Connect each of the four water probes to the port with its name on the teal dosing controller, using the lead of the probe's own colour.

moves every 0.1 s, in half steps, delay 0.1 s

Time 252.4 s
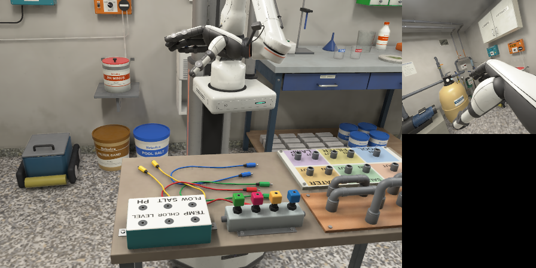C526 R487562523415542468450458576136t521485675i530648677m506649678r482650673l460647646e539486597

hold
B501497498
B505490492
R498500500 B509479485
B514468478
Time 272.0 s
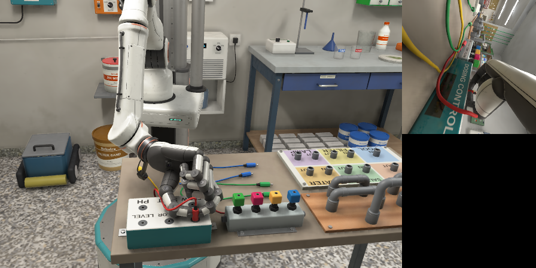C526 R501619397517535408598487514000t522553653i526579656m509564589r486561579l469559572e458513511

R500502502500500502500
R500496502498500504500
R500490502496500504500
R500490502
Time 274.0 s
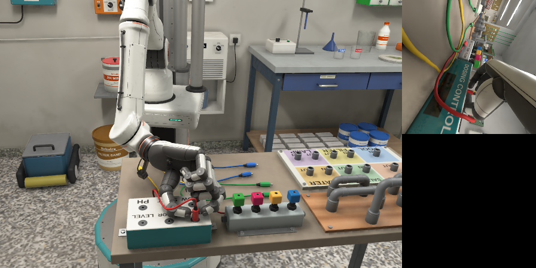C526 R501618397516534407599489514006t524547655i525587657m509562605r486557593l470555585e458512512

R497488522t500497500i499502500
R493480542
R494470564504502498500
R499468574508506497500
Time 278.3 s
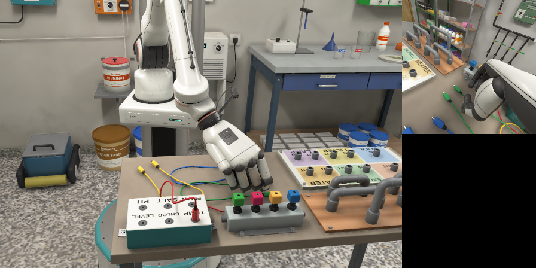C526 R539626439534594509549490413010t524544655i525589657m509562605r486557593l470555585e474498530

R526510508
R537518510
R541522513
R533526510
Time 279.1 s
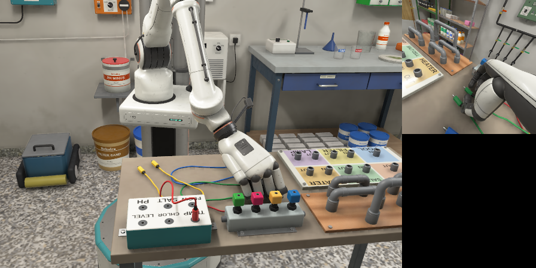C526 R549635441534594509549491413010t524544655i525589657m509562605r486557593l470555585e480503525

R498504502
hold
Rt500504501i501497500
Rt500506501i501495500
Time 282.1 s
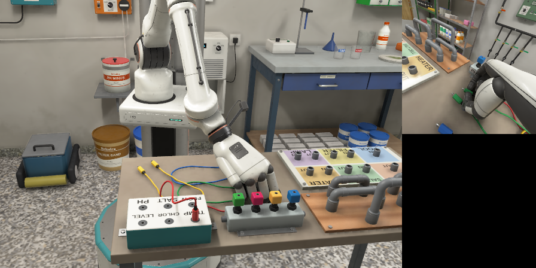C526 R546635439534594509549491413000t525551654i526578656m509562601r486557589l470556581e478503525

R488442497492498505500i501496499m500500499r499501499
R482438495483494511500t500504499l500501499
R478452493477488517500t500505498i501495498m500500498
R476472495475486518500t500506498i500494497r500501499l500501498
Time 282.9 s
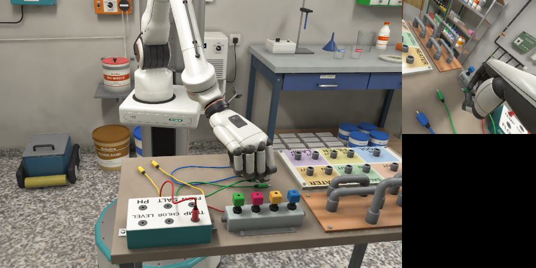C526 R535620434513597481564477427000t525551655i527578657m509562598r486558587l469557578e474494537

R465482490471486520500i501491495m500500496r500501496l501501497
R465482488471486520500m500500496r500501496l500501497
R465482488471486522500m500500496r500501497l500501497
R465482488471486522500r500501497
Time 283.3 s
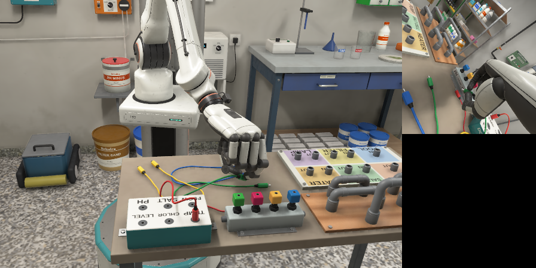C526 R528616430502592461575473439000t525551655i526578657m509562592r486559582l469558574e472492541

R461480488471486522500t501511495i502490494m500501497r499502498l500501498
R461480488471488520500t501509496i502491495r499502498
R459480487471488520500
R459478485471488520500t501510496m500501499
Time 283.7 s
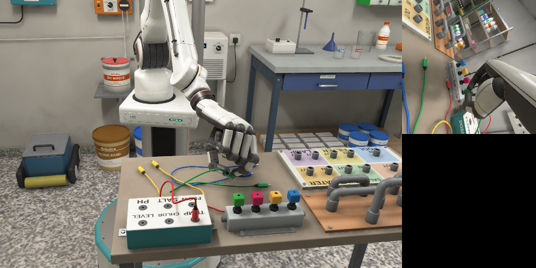C526 R519612426493581442584474453000t525551655i526578657m509563589r485561580l469559572e470491543

R457476483471486520500t501509496
R455480485471486522500
R455480483471488520500
R455484481473488520500t501511495i502490494
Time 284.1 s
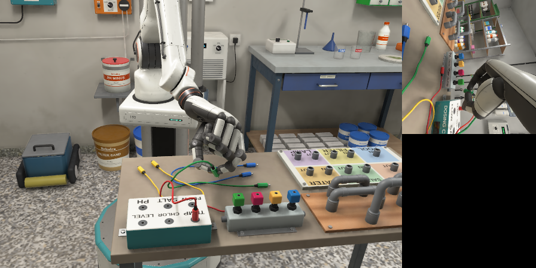C526 R510606421489564424592478468000t525551655i526578657m509564589r485561580l469559572e467490543

R455490477473488520500i502490495
R459500475471488520500t501509496i501491495
R468514474471488520500t501511495i501490494
R474524472473488518500t501510496i501490495
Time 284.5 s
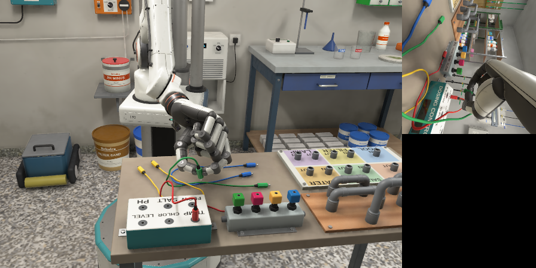C526 R501605415488545411597488481000t524551655i526578657m509564589r485561580l469559572e465493537

R484528475479490515500t501509496i502491495
R491526481485494511500
R497514492492498505500t501510496
R498502500
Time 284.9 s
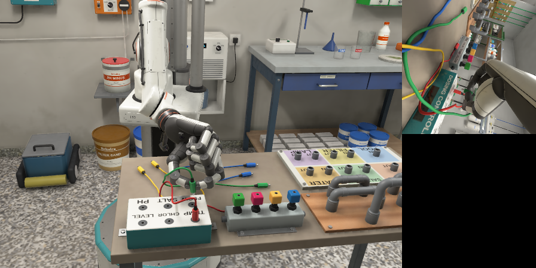C526 R499610410490533406599494487000t524551655i526578657m509564589r485561580l469559572e465498528

R498498504
hold
hold
hold
R498504502500500502500
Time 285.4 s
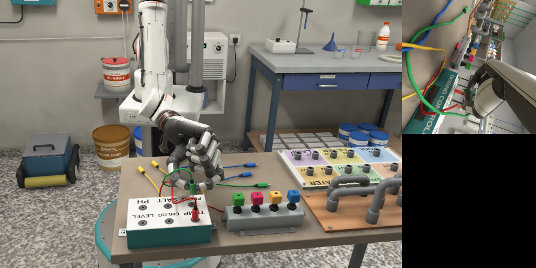C526 R499610410490533406599494487000t524552655i526578657m509564589r485561580l469559572e465498528

R498512504498500504500
R500516504498500504500
R500514502
R498510500498500502500
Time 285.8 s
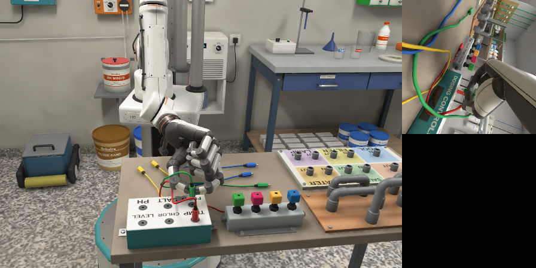C526 R499613410489532406599496487000t524552655i526578657m509564589r485561580l469559572e465500526

R498508502498500502500
R498508502
R498506502
R498504502
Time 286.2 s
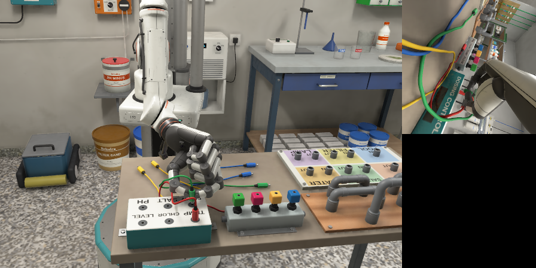C526 R499615410489531406599497487000t524552655i526578657m509564589r485561580l469559572e466501524

R500504504
R500506504
R498506504
R498506502t502511495i502489494
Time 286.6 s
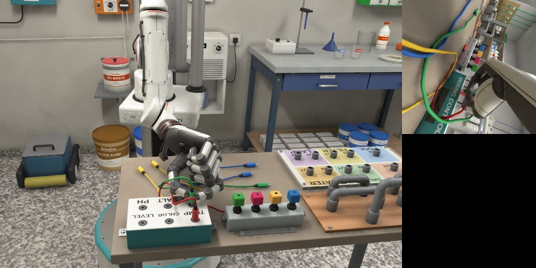C526 R499616410489531406599497487000t524552655i526578657m509564589r485561580l469559572e466502523

Rt502513494i502487493
R498506502t503515493i503485492
Rt503517491i503483490
R498506504t503519491i503481489
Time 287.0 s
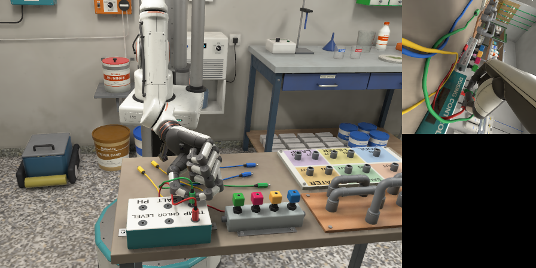C526 R499616410489531405599497487000t524553655i530578658m509564589r485561580l469559572e466502523

Rt503519490i500480487
hold
Ri503480487
hold
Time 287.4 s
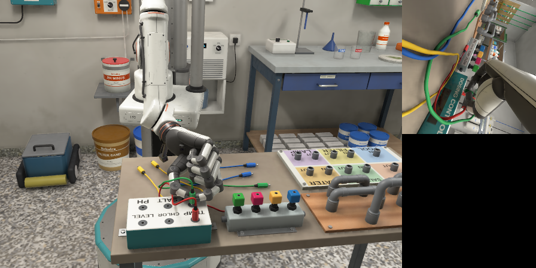C526 R499617410489531406599497487000t522553655i526578658m509564589r485561580l469559572e466502523

hold
hold
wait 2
R498506502
R498510502
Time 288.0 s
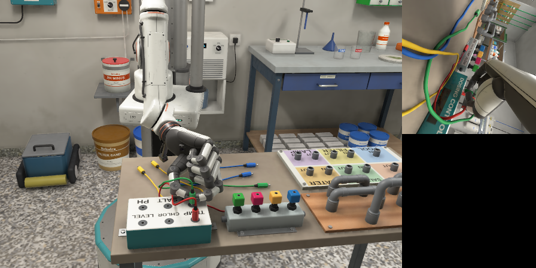C526 R499617410489531406599497487000t523553655i527578658m509564589r485561580l469559572e466502522

R498514502
R496518502502500498500
R496520502502500496500
R496522502
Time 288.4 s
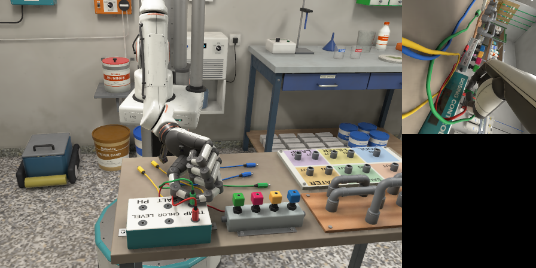C526 R499618410489531406599496487000t522553655i527578658m509564589r485561580l469559572e466503521

R496522502502500498500
R496520502
hold
R496520502
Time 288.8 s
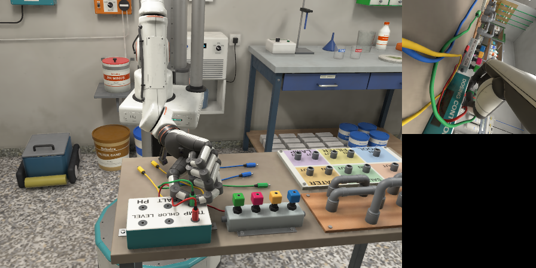C526 R499619410490531406599495488000t521553655i527578658m509564589r485561580l469559572e466504520

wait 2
R496512502502502502500
R498502502502502504500
R498494502500500506500
R498488504498500506500
R498488504
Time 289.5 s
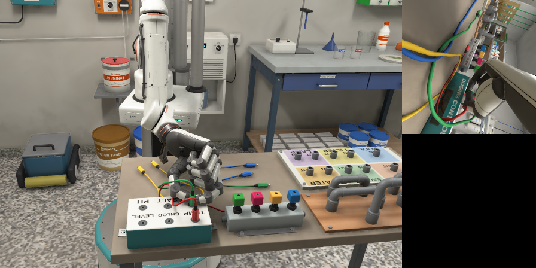C526 R499619410488531406599498487000t523553655i527578658m509564589r485561580l469559572e466503522

hold
hold
R498492502t503517491i503482489m500499502r500500501l500500501
R498496502t502508495i501492494m500498507r500497504l500500503
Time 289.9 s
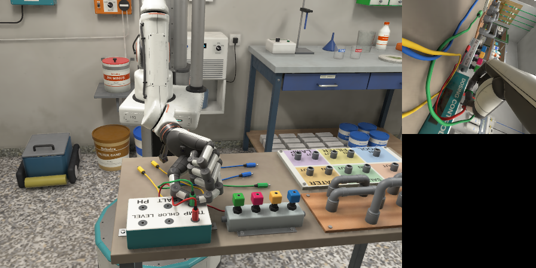C526 R499618410488531406599499487000t523552655i526578658m509564589r485561580l468559573e466503522

Rt501498499i499504498m499501510r500499507l502496507
Rt501494500i499508499m499500509r500498508l502496510
Rt501494500i499509499
Rt500495500i499506500m500500503r500500503l500500505
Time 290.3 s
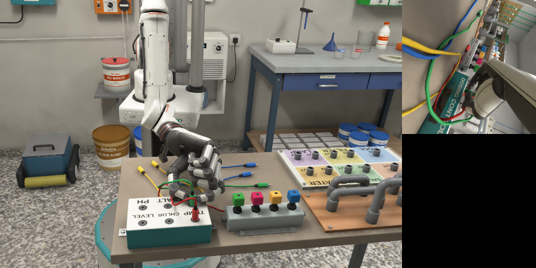C526 R499618410488530406599499487005t524548655i525585656m509563600r486558589l470555583e466503522

Rt500499500i500502500m500500503r500500503
Ri500499500m500500503r500500503
Ri500499500
R500500504m500500502r500499502l501500500
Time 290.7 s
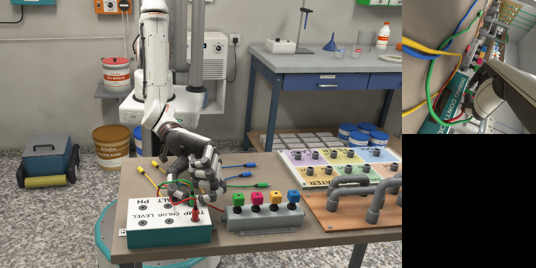C526 R499618410488531406599499487007t524547655i525587656m509563603r486558592l469556585e466503522

Rm500499502
hold
hold
R501490520500498500500t500505500i500495500m500500501
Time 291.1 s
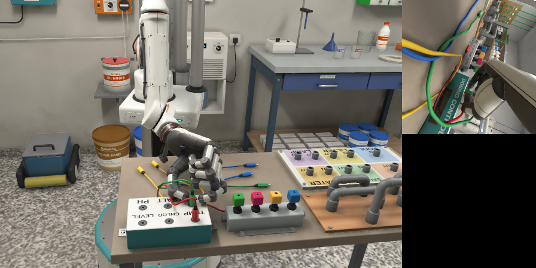C526 R499618410488531406599499487006t524547655i525587656m509562605r486557593l470556585e466503522

R503480540
R508472561504498498500i501495500
R514472567510500493500t500503500i501495500
R513478549519504487500
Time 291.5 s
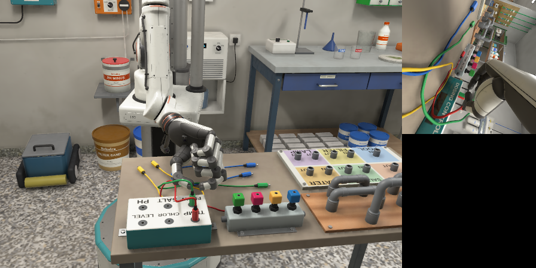C526 R501614422490534407599497488000t524552655i526581657m509562605r486557593l470556585e466496532

R510488525525508482500t500499500i500499500
R509494509527512480500t500502498i500496498m500500498r500500499l500500499
R508496506529514480500t500501500i500499500m499500500r500500501l501500500
R508494504527514480500t500502499i500498499m500500499r500500499
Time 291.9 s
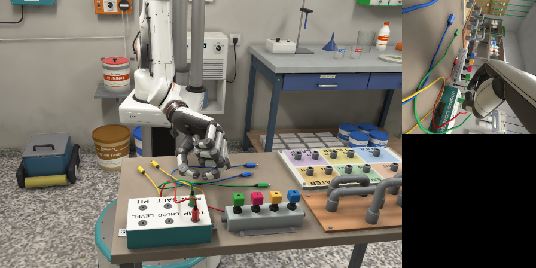C526 R504613425489553416597487478000t524554654i526578656m509562604r486557593l470556584e466492539

R506494504527516480500t501504498i501495498m500500497r500501497l500500497
R508496504527516480500t500500501i500501501m500500501r500500501l499500500
R508498504527516480500r500500502l500500501
R508496502525518482500i499503501
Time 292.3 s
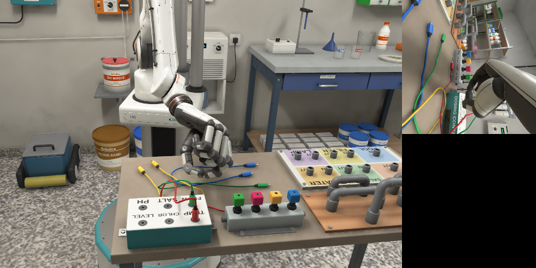C526 R506614427489571431590478463000t525555654i527578657m509561605r486557594l469556584e466491543

R508496502525520482500
R508498504525520484500
R508498504525520484500
R510498505525522484500
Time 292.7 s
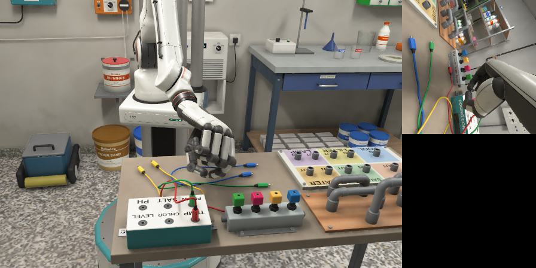C526 R508615428490584447580476445000t524554655i526579657m509561605r486557594l470556585e467490544

R508498502523524483500
R508498502523524485500
R510498505523524485500
R510498505521526487500
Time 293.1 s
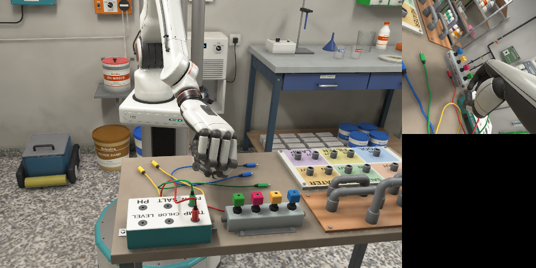C526 R510616429492593465566479428000t524554655i526579657m509561605r486557594l470556585e468490545

R508498504521528487500
R508498504519528487500i501500500
R508498504519528489500
R508498504519528489500
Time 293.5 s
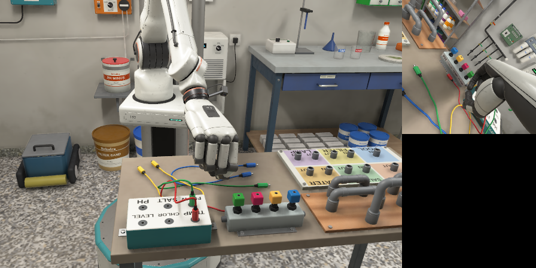C526 R513616431495598482547486413000t524554655i527579657m509561605r486557594l470556585e469490544

R508498504519530491500i499500500
R508498504517532491500
R508498504515532491500
R508498506512532493500
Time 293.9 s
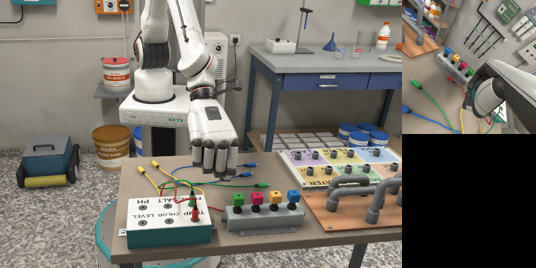C526 R515617433500600495525495403000t524554655i526579657m509561605r486557594l470556585e471491543

R510498507512532493500
R510498507512532495500
R509500509512534495500
R511498509510534495500
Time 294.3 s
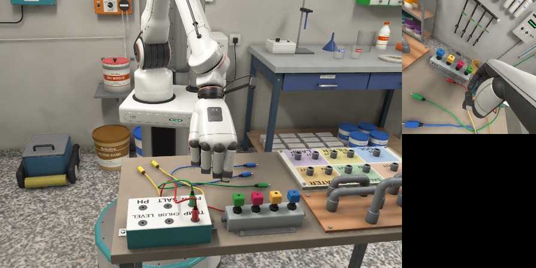C526 R518617434505600504499504400000t524554655i526579657m509561605r486557594l470556585e474492542

R511498509508536495500
R511498509508534497500
R511500509508534497500
R513500511506536498500
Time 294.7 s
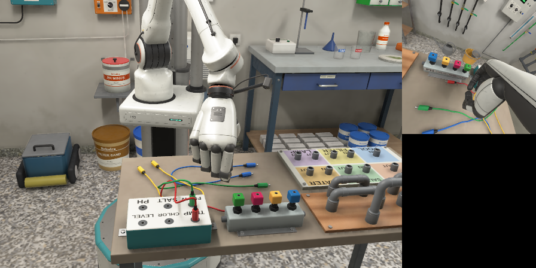C526 R521617436511599508473511404000t524554655i526579657m509561605r486557594l470556585e477493541

R513500511504536498500
R513500511502536498500i501500500m499500500
R511502509502536500500
R511502509500536500500
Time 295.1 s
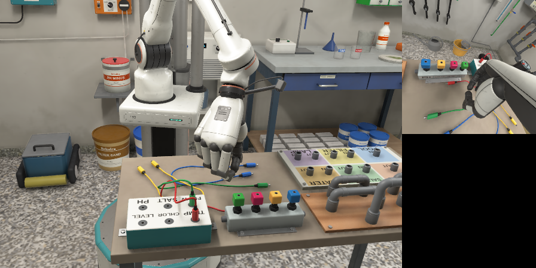C526 R524617438514599507448513416000t524554655i527579657m508561605r486557594l470556585e482495539

R513502509498536500500
R513504509498536502500
R512504507496536502500i499500500m501500500
R510506507496536502500
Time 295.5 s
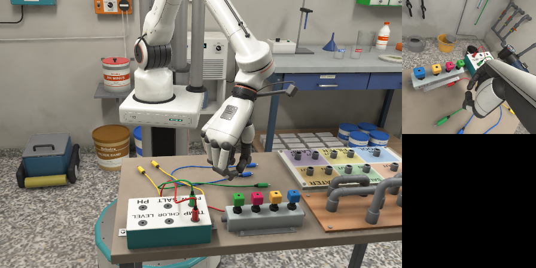C526 R527618439515599500427511433000t524554655i527579657m508561605r486557594l470556585e487498537

R510508505494536502500
R510510503492534503500
R510510503492534503500
R508510501490534503500
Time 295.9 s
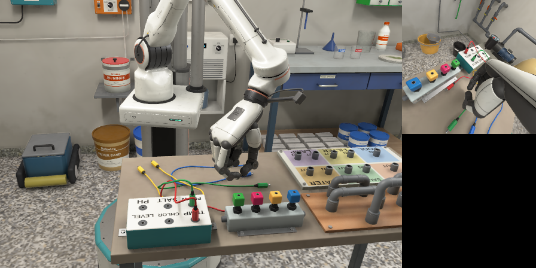C526 R529620439512599491411506455000t524554655i526579657m509561605r486557594l470556585e493503534

R506512498490534503500
R506516498490534503500
R504516498488532503500
R502512498490524501500
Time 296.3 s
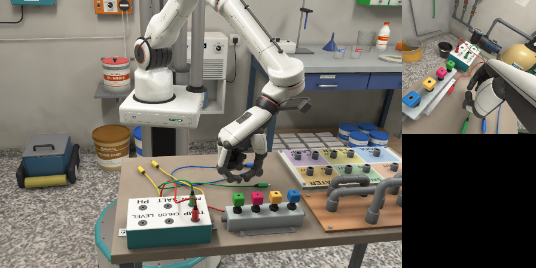C526 R530624437505598480402501479000t524554655i526579657m509561605r486557594l470556585e500509530

R500508498492516501500
R500502498496508502500
R498500502
hold
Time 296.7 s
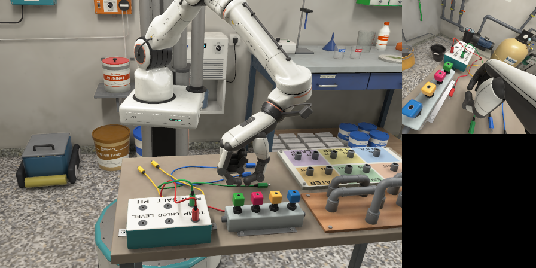C526 R531625437503597476401499487000t524554655i526579657m509561605r486557594l470556585e502512529

hold
hold
hold
R501504486
R502510470
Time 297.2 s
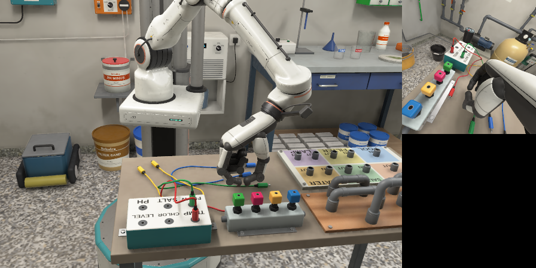C526 R531625436503597476401499486000t524554655i526579657m509561605r486557594l470556585e502513528

R503516456
R503516452
R503516454
R502514462
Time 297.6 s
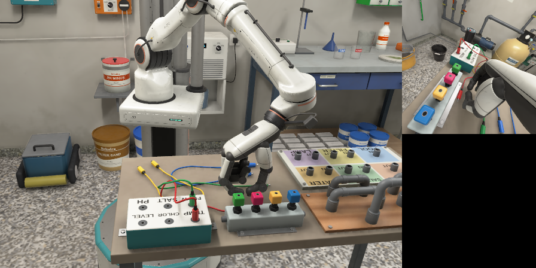C526 R532629427502597477401499487000t524554655i526579657m509561605r486557594l470556585e504521521

R501516478
R499520490
R498520498
R498518504
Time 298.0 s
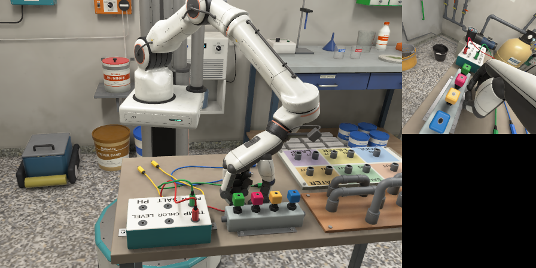C526 R532633422503597477401499487000t524554655i526579657m509561605r486557594l470556585e505525519

R498512506
R498508508
R497504516
R494502528t499500500
